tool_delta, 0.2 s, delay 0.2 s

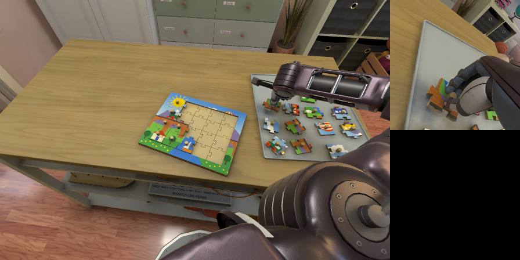R 269 485 455, 0 100 0, 53 0 85, 5, tips 12 31 104, 20 47 105, 5 49 105, -8 35 51, -18 34 46. Base. Head -34 55. Camera 534, 0 82 57, 100 0 0

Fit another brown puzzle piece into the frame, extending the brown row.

R500500487500500500495t501505499i499497500m500497499r500500500l500500500 B500500500
